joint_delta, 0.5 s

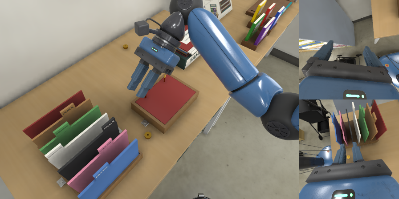R joints 18 15 102 50 -110 108, 530 -193 232, 19 69 -70, 97 -26 0, 24. L joints 17 -20 143 0 -83 128, 407 317 240, 61 19 -77, -40 -76 -51, 94. Torso joints 807. Base. Camera 356 65 611, 28 -52 -81, -87 -49 2

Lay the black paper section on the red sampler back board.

R501499502500499500500 L499498502499501501500 B517507531
